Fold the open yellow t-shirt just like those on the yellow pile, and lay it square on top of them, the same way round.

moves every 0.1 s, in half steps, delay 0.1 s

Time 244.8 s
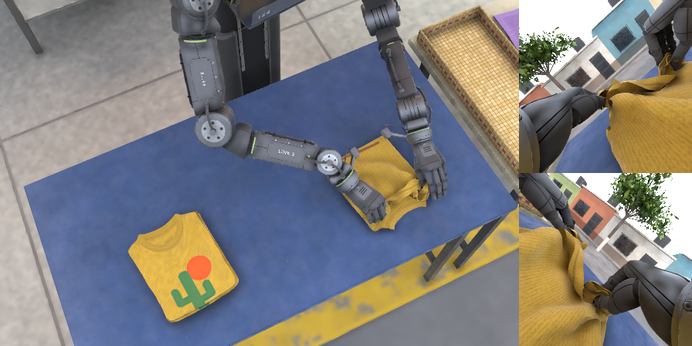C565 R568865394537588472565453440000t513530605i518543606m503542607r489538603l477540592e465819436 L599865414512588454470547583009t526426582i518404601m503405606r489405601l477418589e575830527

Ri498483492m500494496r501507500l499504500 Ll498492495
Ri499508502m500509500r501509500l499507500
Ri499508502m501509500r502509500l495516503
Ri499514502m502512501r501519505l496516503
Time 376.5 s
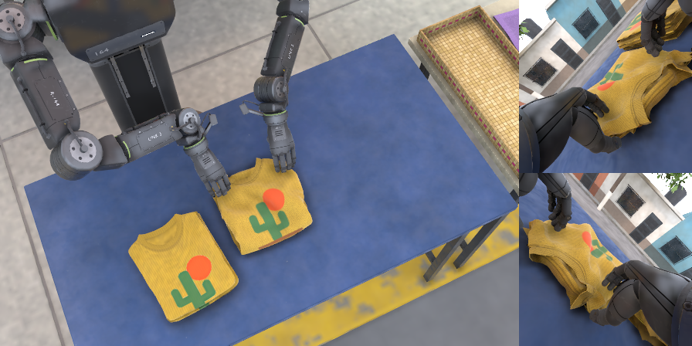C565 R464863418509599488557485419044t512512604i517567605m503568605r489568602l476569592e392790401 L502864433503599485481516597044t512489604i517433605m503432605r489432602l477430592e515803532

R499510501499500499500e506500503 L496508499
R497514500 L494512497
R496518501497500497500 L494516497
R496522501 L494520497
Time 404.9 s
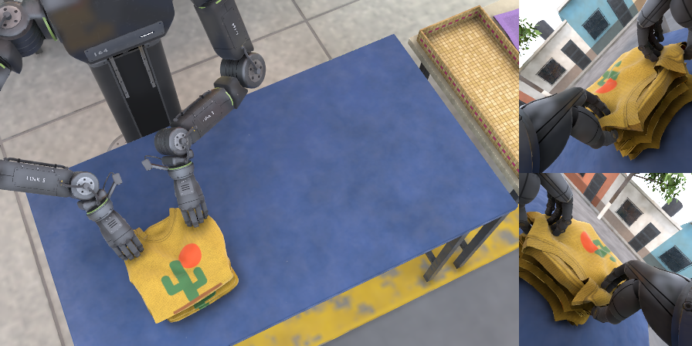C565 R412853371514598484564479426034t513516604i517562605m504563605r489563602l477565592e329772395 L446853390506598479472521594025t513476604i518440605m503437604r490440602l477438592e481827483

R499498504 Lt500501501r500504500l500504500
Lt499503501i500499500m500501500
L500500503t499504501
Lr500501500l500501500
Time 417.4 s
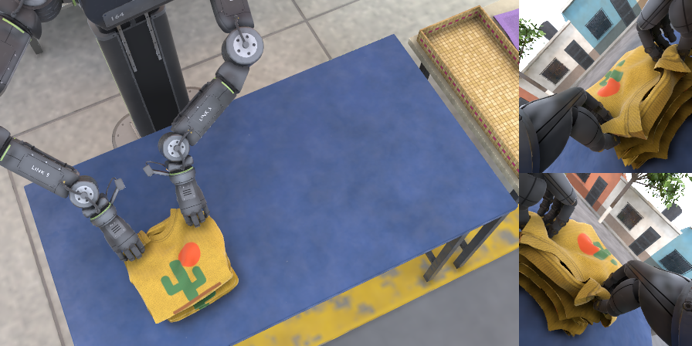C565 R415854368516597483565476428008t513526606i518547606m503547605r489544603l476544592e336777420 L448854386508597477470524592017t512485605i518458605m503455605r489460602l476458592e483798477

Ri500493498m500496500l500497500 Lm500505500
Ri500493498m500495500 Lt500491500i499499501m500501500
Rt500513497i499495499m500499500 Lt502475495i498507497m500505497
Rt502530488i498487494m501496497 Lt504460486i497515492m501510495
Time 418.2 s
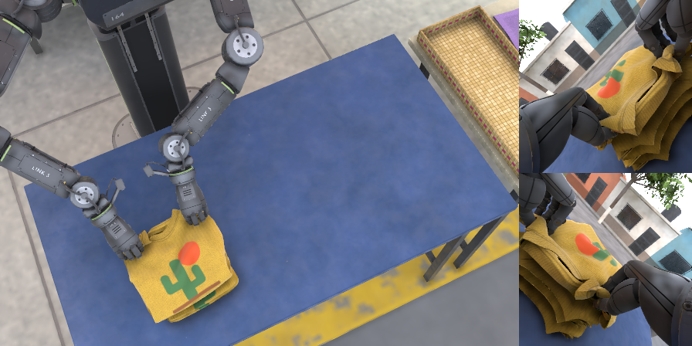C565 R416854368516597482565476428003t514528605i518542606m503544604r489540603l477540592e336777420 L448854386508597477470524592000t513474604i518461604m504461604r490462602l477460592e483798477

Ri497474485r501493496 L501506501t506458474m501513493
Lt506458474
hold
Rr502495498
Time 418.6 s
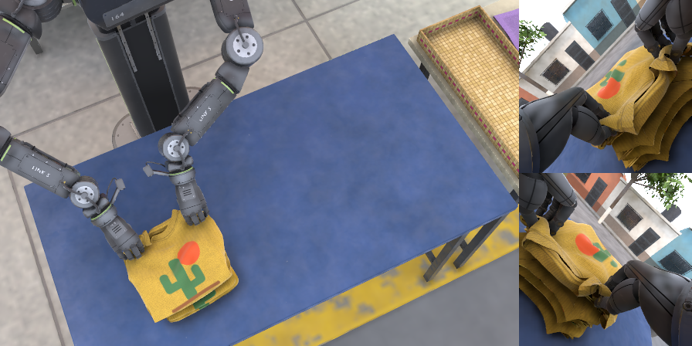C565 R416854368516597482566476428002t513529605i518544606m503544605r489539601l477540592e336777420 L448854386508597477470524592000t514473604i518460605m503462604r490462602l477460592e482798477

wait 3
R499504501 L503502503
R500500500 L503498503
R500492500t506545470 L501490501
R500482500 L501482501
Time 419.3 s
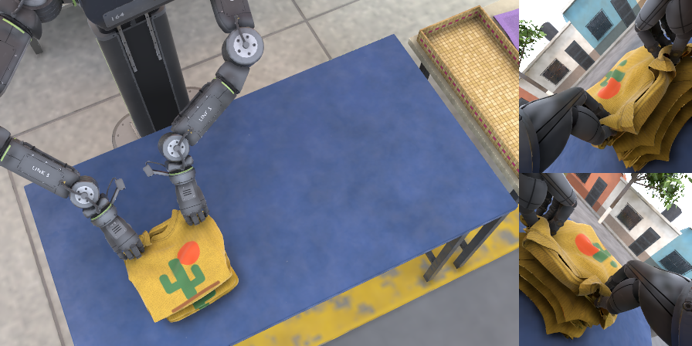C565 R416854368516597483566476428002t514530605i518544606m503544605r490538602l477540592e336777420 L448854386508597477470524592000t514473604i518460605m503462605r490462602l477460592e483798477

R500472500 L503472503499500501500
R500464500499500499500i497472484 L503464503497500500500
R503460500497500497500m502487493 L504460501
R503460497 L503460500496500499500
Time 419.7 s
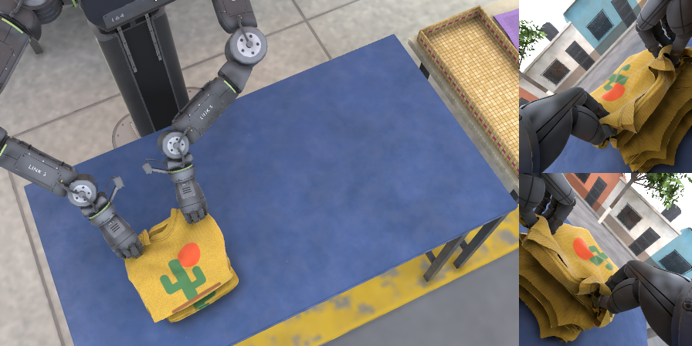C565 R416849367516597482565476428001t514530605i518544606m503544605r490537601l477540592e335774419 L449849386508597477470525592000t514472604i518459605m503463604r490462602l477460592e485797477

R503462497497500497500 L504464499
R503468497497500497500 L504470499496500499500e509484494
R504474499 L504476499
R503482500 L503482500
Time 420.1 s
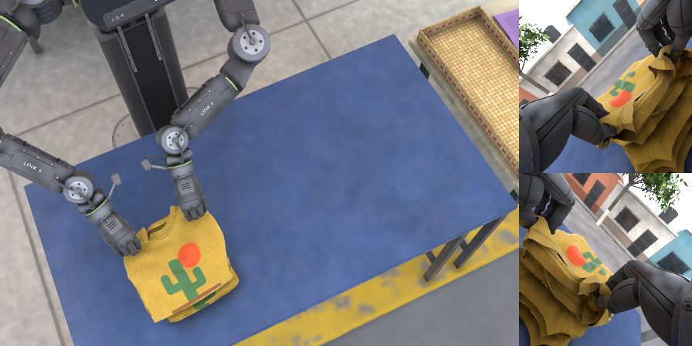C565 R416843366518596481565474429001t514530605i518544606m503543605r490536601l477540592e333771420 L449844385508596475471527592000t514472604i518459605m503463604r490462602l477460592e487795476

R501490501497502500500 L503488500
hold
hold
R500498503500500500500
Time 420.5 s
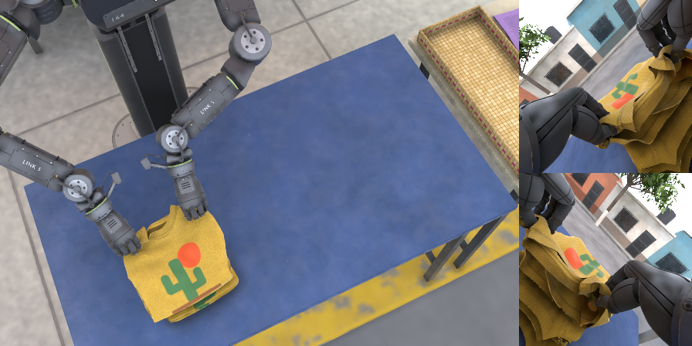C565 R417842366518596480564473429001t514531605i518544606m503543605r490536601l477540592e333771420 L449842385509596474471527592000t514472604i518459605m503463604r490462602l477460592e487793476

L501498504
hold
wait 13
R501492501 L501492501
R503484497499500499500 L503484497497500500500
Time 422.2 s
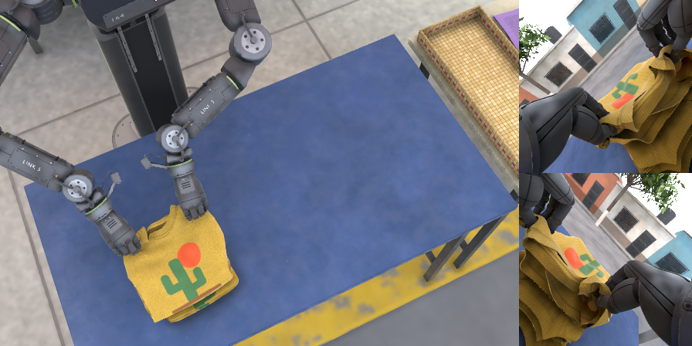C565 R417842366518596480565473429001t514531605i518544606m503544605r490536601l477540592e333771420 L450842385509596474471527592000t514472604i518459605m503463604r490462602l477460592e487793476

R506472494 L506472494
R507462490497500497500e506482494 L507464490496500499500
R510452487497500497500e507476493 L510454487496498499500
R511444483496500496500e507474493 L513446485494500497500
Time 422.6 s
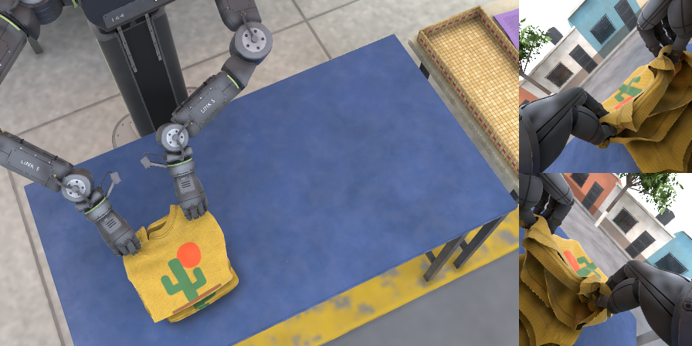C565 R417838365519596479564472429001t514531605i518544606m503544605r490536601l477540592e333769420 L450838383509596473471528591000t514472604i518459605m503463604r490462602l477460592e488792475

R513442482494500497500e507472493 L513442482493500499500
R514440480494500497500 L516440479
R517440477494500497500 L517438477494500500500
R520440475496500496500 L520440475496500499500
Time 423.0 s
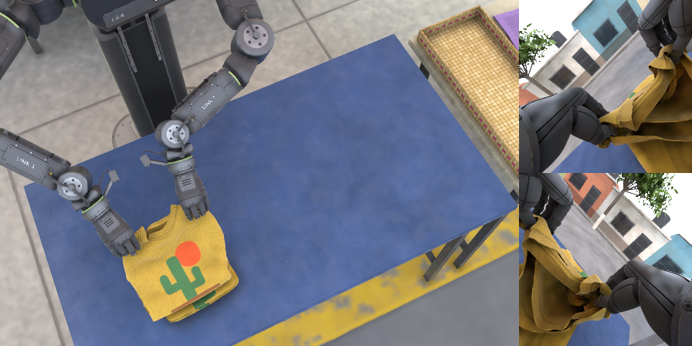C565 R419829361521595477564469430001t514531605i518544606m503544605r490536601l477540592e333764419 L452829380510595470471532590000t514472604i518459605m503463604r490462602l477460592e489788474

R521440473 L521440473496500499500
R521442473497500497500 L521442473496500499500e497464486
R521442476497500497500 L521442476496500499500
R521444479497500497500 L523444480494500497500
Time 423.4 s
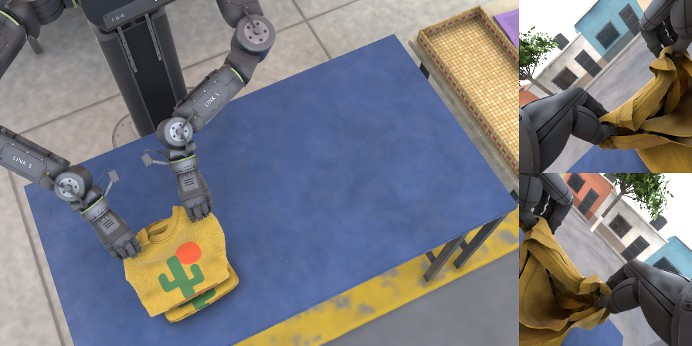C565 R423819356523594475563466430001t514531605i518544606m503544605r490535600l477540592e336760417 L455819375510594468471534590000t514472604i518459605m503463604r490462602l477460592e490783472

R527444487497500497500 L528444489
R535442496496500499500 L535442496496500499500t505459474
R544444505 L544446505
R552452513 L549452513497500500500
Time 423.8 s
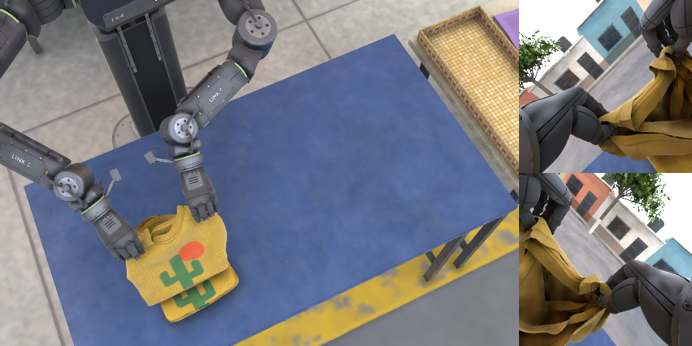C565 R427810353524593474563464431001t514531605i518544606m503544605r490535600l477540592e339755416 L460810371511593466472536589000t514472604i518459605m503463604r490462602l477460592e491778471

R554466520499500499500e534486489 L554468520
R552482527e534494489 L552482527e545494526
R548492531499500499500e530500490 L549492533e545494526
R546496539e530504490 L548496537
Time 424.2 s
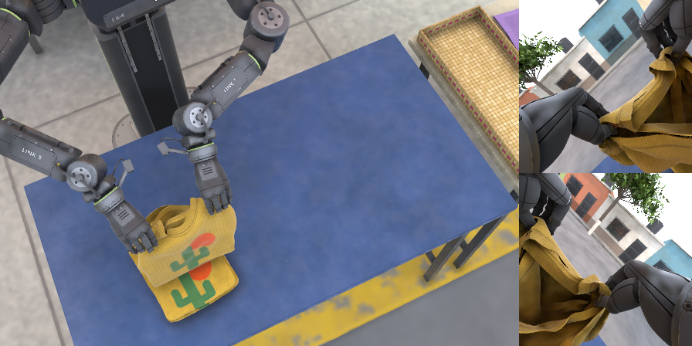C565 R436804355525593473562463431001t514531605i518544606m503544605r490535600l477540592e344753414 L469804374511593465472537588000t514472604i518459605m503463604r490462602l477460592e499775474

R546498544e528504492 L548498543
R549498550 L548498548
R549498553 L548498554
R549498556i497472484 L549498556
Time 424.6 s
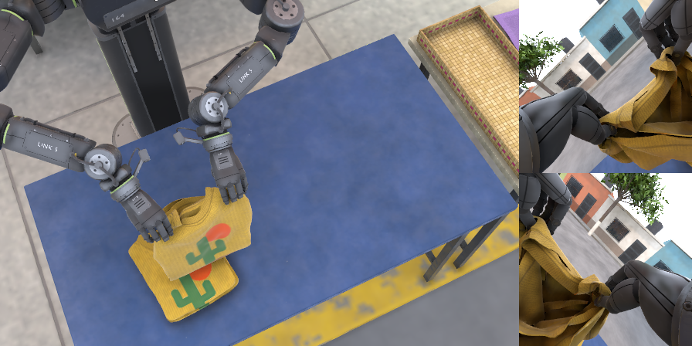C565 R444804361525593473562463431001t514531605i518544606m503544605r490535600l477540592e348753413 L477804380511593464472537588000t514472604i518459605m503463604r490462602l477460592e507775480

R545498557 L548498557
R545498557 L545500557
R543498558 L543500558e542496548
R542498557 L542500557
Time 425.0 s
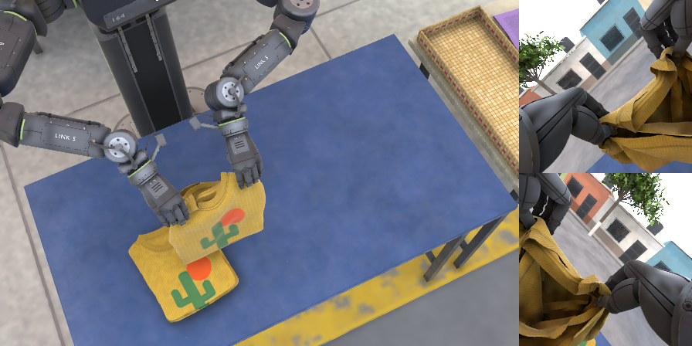C565 R452804370525593473562463431001t514531605i518544606m503544605r490535600l477540592e353754412 L485804389511593464472537588000t514472604i518459605m503463604r490462602l477460592e516776489

R539498557 L541498555
R538502555e540502495 L538500555
R535504555e538502496 L536502554
R534506554e538504496 L534508554
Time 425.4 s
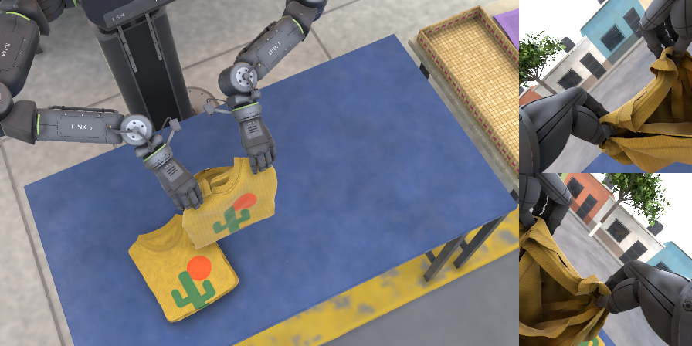C565 R459804380525593472562463431001t514531605i518544606m503544605r490535600l477540592e359755411 L492804398511593464472537588000t514472604i518459605m503463604r490462602l477460592e523776498

R532510555e542508497 L532512555
R531514557e540510497 L531514557
R528518560e541514499 L528518557
R526520558e538514499 L526520558
